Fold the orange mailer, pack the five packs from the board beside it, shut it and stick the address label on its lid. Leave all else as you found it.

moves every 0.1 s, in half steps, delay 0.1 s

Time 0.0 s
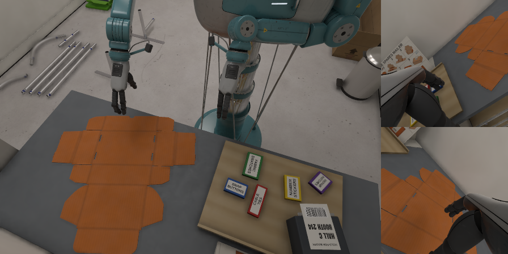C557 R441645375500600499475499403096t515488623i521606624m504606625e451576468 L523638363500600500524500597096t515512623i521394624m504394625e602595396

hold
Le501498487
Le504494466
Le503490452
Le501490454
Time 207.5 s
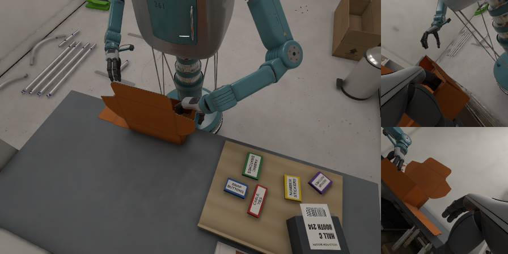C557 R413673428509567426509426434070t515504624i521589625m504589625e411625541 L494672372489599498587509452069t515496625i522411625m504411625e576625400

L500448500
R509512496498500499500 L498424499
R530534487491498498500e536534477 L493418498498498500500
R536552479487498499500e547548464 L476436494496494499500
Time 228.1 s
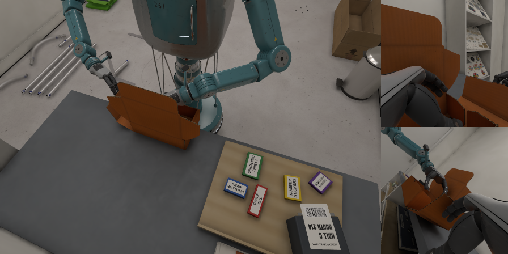C557 R418669403538578449547437438070t515504624i521589626m504590625e368616502 L458656374433569527563534570060t516491624i521416626m504416625e573632406

L524498490478526485500
L522502490478526485500
L516506490476524485500
L510508491476524485500
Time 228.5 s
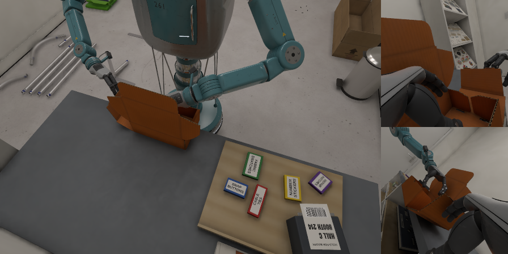C557 R418669403538578450547437438070t515504624i521589626m504590625e368616502 L465656372447581526579535551060t516491624i521416626m504416625e576622397

L509510494478526485500
L510510491477526483500
L509510494477524483500
L509512494478524485500
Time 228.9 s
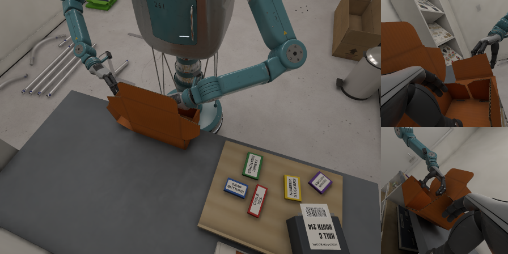C557 R418669403538578450547437438070t515504624i521589626m504590625e368616502 L468659369463591518591532526060t516491624i521416626m504416625e574618391

L509512494478524485500
L510510491476524485500
L511512493475524483500
L511512493477524483500
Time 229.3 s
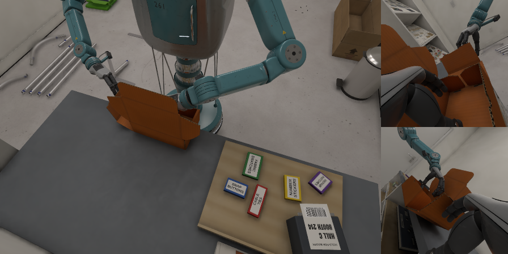C557 R418669403538578450547437438070t515504624i521589626m504590625e368616502 L470661368474596509596525507060t516491624i521416626m504416625e572616389

L509510494478524485500
L509512494478526485500
L511514495477526483500
L511518495478524485500
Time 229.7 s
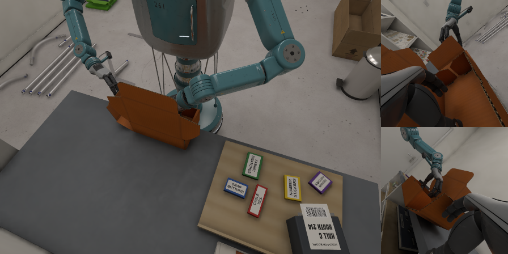C557 R418669403538578450547437438070t515504624i521589626m504590625e368616502 L473664366486599496598513486060t516491624i521416626m504416625e569614386

L507540496483518488500
L505562497488512493500
L502562500
L502550500498500499500
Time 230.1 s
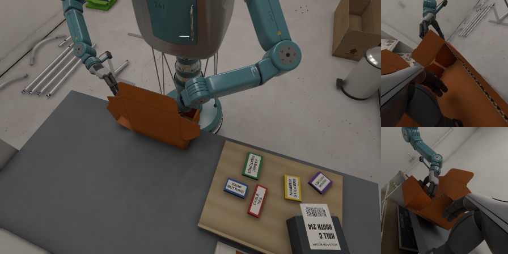C557 R418669403538578450547437438070t515504624i521589626m504590625e368616502 L475674365494599484596501471060t516491624i521416626m504416625e566617386

L500528500
Li500499500
hold
Lt500499501i501498500
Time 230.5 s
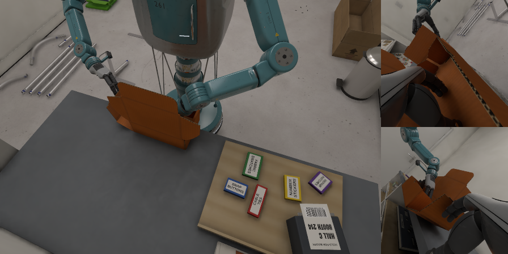C557 R418668403538578449547437438070t515504624i521589626m504590625e368616502 L474677365493598483596502471060t515491624i521417625m504416625e566617386

L504516499
L504500499i501497501
L505484497501502498500
R506498501500502500500 L514482490500508500500
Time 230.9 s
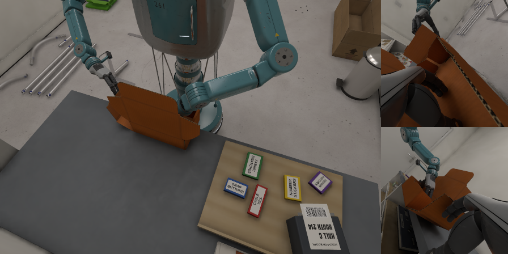C557 R418669403538578450547437438070t515504624i521589626m504590625e367616502 L475676365495598484596500471060t515490625i521415626m504416625e566617386

R511498503500504500500 L520490483500512502500i500501500
R513500503500504500500 L517508486500508500500
R513500503500504500500 L507518494
R513500503502504500500 L500522500
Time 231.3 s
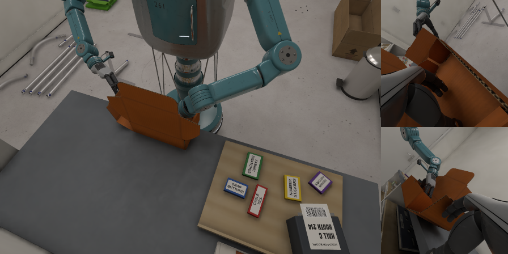C557 R420668403537578449546437437070t515504624i521589626m504590625e368617503 L478675362493598484594501465060t515490625i522415626m504416625e567615386

R515496503 L500522500
R522486490505492503500 L502522500
R528474479510478508500e460460436
R528468473511472510500e455446418 Lt500499499i499499499e498500499
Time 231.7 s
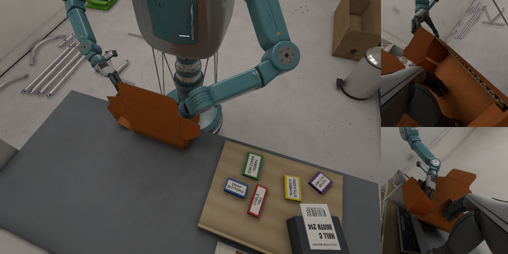C557 R424667403537579450546438436070t515504624i521589626m504590625e367616501 L478677362492598484594502465060t515491625i521417626m504416625e567616386

R529468474511470510500e465446414
R530470472513468511500e474448412 Li499498500
R536472469513466511500i500501499e485454405
R543476465511468512500e497460404 Li500498501
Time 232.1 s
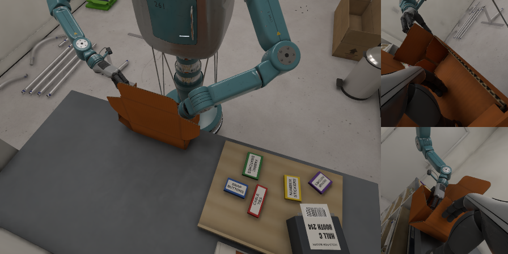C557 R431661399539585465565448444070t515504624i521588626m504590625e360605483 L478677362493598484594501465061t514492624i521417624m504416625e567616386

R549480463509472512500i500502499 Lt501498501
R540486472506480509500 Li500497501
R519494485503490505500i500502500 Lt501498501
Lt501498501
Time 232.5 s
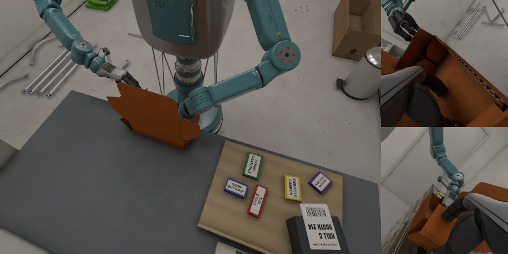C557 R439657393537590479579457456070t515504624i521589625m504590625e361598464 L478677362492598484594502465060t515491624i521416625m504416625e567615386

Ri500502501 Li500497501
hold
Lt502498500
Li500496500
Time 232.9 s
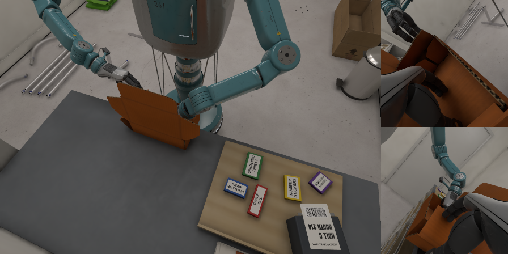C557 R440657393536591479580458456071t515504624i521590626m504590625e361598463 L478677362492598484594502465060t515491625i521417626m504416625e567615386

R501502496
hold
R501502496i501500500 Lt502498500
Li499496500
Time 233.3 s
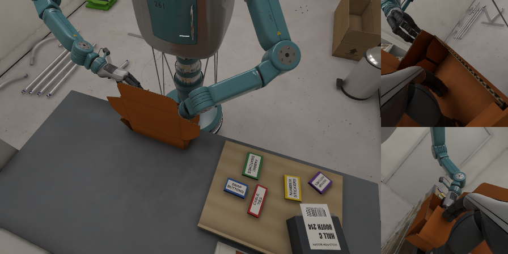C557 R440657392537591479580458456070t515504624i521590626m504590625e361598463 L478677362492598484594502465060t515491624i521416625m504416625e567615386

hold
R501502496500498498500
R504510493495494489500i500499499
R510518489491492480500
R513520487488490474500 Li500496500
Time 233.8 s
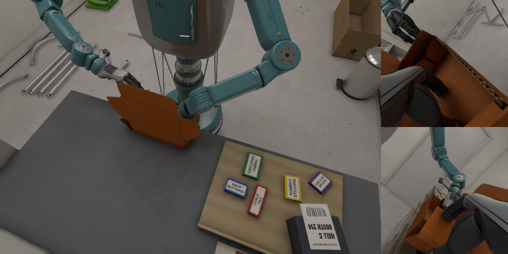C557 R441657392540589479579455459070t515504624i522589626m504590625e362601464 L478677362492598484594501465060t515491624i521416625m504416625e567615386

R517520484486490475500i499501500 Lt502498500
R520522483488492474500
R525520484490494478500
R529516483495496487500
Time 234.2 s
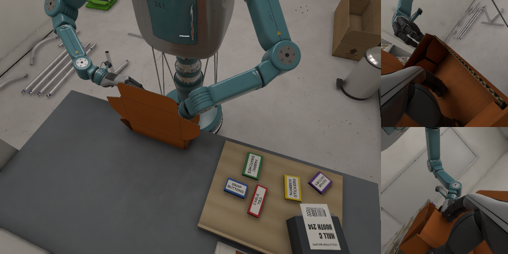C557 R445660389558577475571437469070t515504624i521590625m504589625e369617466 L478677362492598484594501465060t515491624i521416625m504416625e567615386

R531512482498498499500
R529514485505500511500
R524516488508500517500
R515510492505500513500
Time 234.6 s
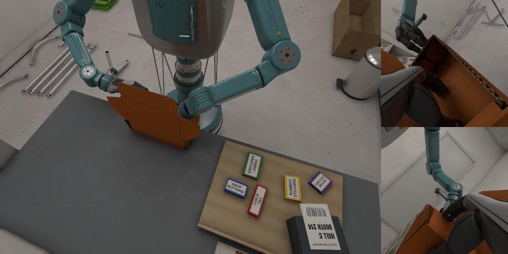C557 R452664386559577476571436471072t515503624i521590625m504590625e374619460 L478677362492598484594501465060t515491624i521416625m504416625e567615386

R505506497t501502500m501499499
Li499496501
Rt501503500m501498499
Rt500502500i500496500m500499500
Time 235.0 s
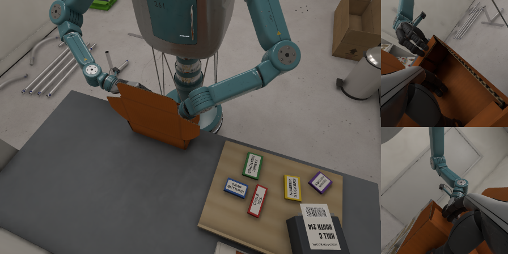C557 R453664385556580477574440470072t515503624i521590625m504590625e374618459 L478677362492598484594501465060t515491624i521416625m504416625e567615386

R501502498503500505500t500501500i500490500 Li499495500
R503500497507500513500t500502501i500496501
R503498495509500518500t501510501i500497501m500498501
R503498497509500520500t501511500m500497500 Li500495500
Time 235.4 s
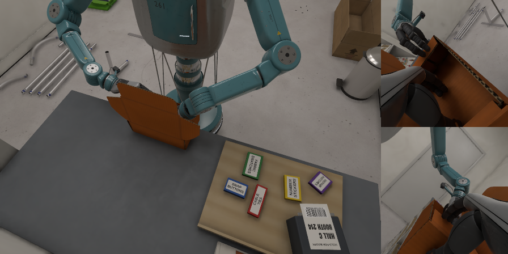C557 R453665385552583478576444468069t514503624i521585625m505589625e373616457 L478677362492598484593502465060t515491624i521416626m504416625e567615386

R503500497510500524500
R505502497513500530500t501506500i500496500
R503506497516500533500t501505500i500494499m500498500
R503510497516500533500
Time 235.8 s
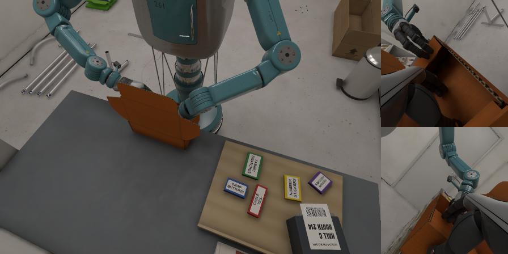C557 R454665385536592485585461465061t515510624i521585626m505587625e371602447 L478677362492598484593502465060t515491624i521416626m504416625e567615386

R503516497514500534500t500505500i500495500m500497501
R503520497513500530500t500506499m500497500 Lt503499501
R500516498509500518500t500506499i500496500m500497500
Rt500506500i501496500m500497500
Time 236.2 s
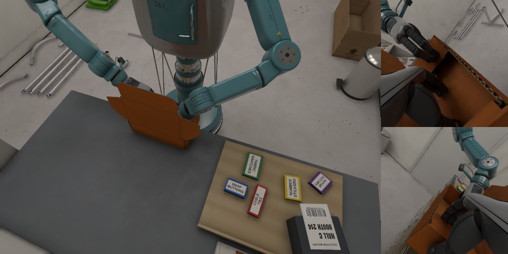C557 R453668385511599495592488462052t515514624i520580625m505583625e380580429 L478677362492598484594502465060t515490624i521416626m504416625e567615386

R500506498t500506500i501496500m500497500
Ri500496500m500497500 Lt502499500
Ri500495500m500497500
R500508498t500506500
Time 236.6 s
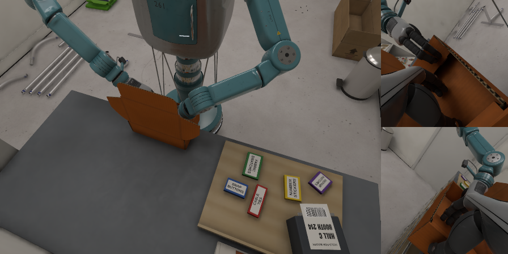C557 R453668385510599495592489462049t515515624i521579625m505580625e380580429 L478677362493598484594501465060t515490625i521415626m504416625e567615386

R496512501502500501500t500508499i500495499m500497499 L502522500501500498500i500495499
R494514501t500510499i500494499
R494516501t500509499i500493499m500497500
R494514501t500508499i500492499m500497500 L504520501i500499500
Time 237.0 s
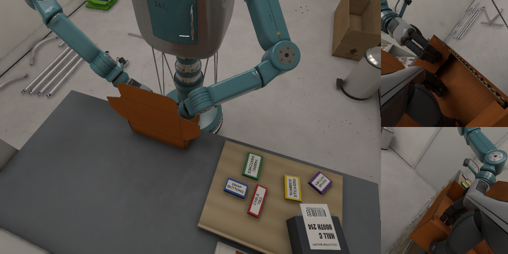C557 R452670386508600496592491462043t515519624i521577625m505578625e380580429 L478677362493598484594501465061t516491624i521413625m504416625e566615385

R492510502500500502500t500508499i500491499m500496500 Lt501499500
R492508502t501509499i499491499m500496500 Li500500501
Rt501509499i499490499m500496500 Li500501501
R498504500t500510498i499490498m500496499
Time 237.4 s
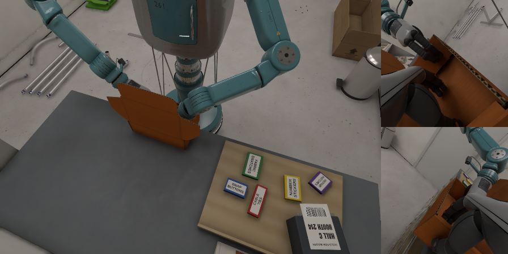C557 R451671386507600496592492462032t515525623i521572625m505573625e380580429 L478677362493598484594501465061t516491624i521413625m504416625e566615385

Rt501511498i500490498m500495499 Lt501499500i500502500
Rt501512497i500490497m500495499
Rt501513497i500490498 Li500502500
Rt501514497i500491498m500497500 Lt500498500i500503501
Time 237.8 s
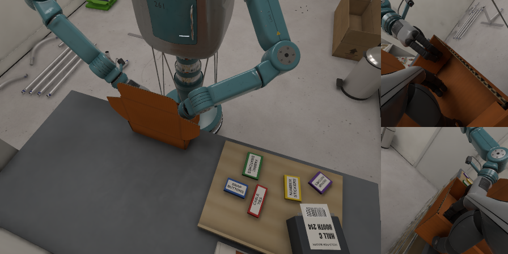C557 R450671387507600496592492462023t515529623i521565624m505567624e380580429 L477677362493598484594501465062t516491624i521413625m504416625e566615385

Rt501515496i500492498m500497500
Rt502517496i500491498m500496500
R503500497t502518494i500491497m500496499 Li501503500
R501500498t502519494i499489497m500496499
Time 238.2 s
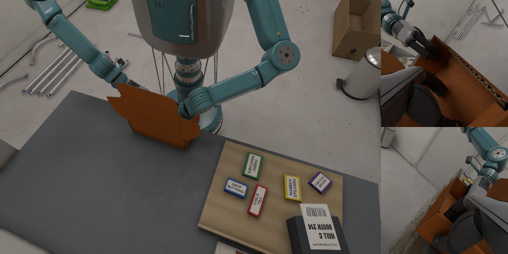C557 R450671387507600496592492462018t515530623i521563624m505564624e380580429 L477677362492598484593502465062t515492624i520414626m504416625e567615386

R500498498t502521493i499488496m500496499 Li501504500
R498498500t502521493i499487496m500495499 Lt501497500
R496496501t502522492i500485495m500494498 Lt500497501
R496494499t502523492i500484495m500493498 Lt500496501i501505501
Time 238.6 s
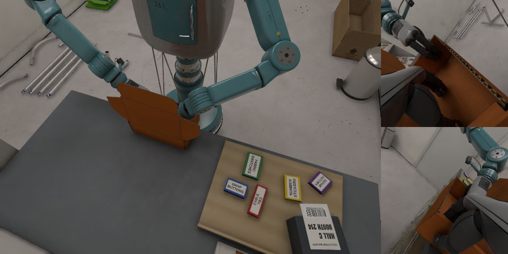C557 R450671387507600496592492462017t515532623i521563625m505564624e379580430 L477677362492598484594502465062t515492624i521414625m504416625e567615385

R498492499i499482494m500492497
R498490499t503524491i499481493m500491496 Li501506500
R498488499t503525490i499479492m500489496
R498486499t503526490i499478492e492500508 Li501506500
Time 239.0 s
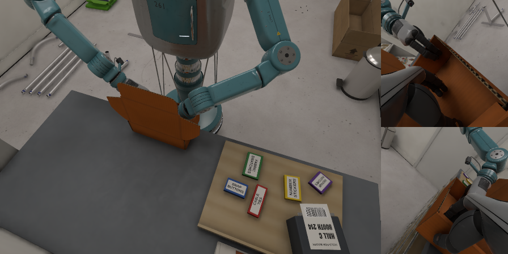C557 R449671387508600496592492462016t515533623i521564625m505564625e378580430 L477676362492598484594502465061t516491625i521414626m504416625e567615385

R498486500t503527489m500488496e492500508 Li501507500
R498486500t503528488i499478491m500489495e495492503
R500486498t504529487i500478491m500489496e496488501
R499486496t504526487e498490500
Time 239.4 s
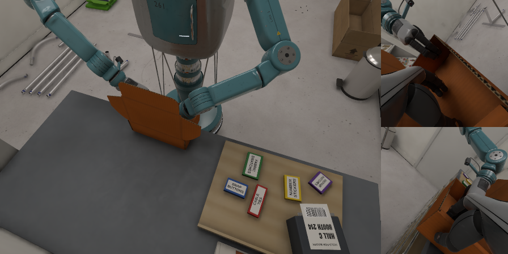C557 R449670388507600497592492462004t515539623i520557624m504558623e377580432 L477676362491598485594503465060t515491625i522416625m504416625e567615386

Rt503527487i497480491e499494502 Lt500497499
R500492500t502529485i493480490m500492496 Li500505501
Rt502531485i495478489m501490496
Rt505532484i500477489 Lt500496500i500506500m500503500
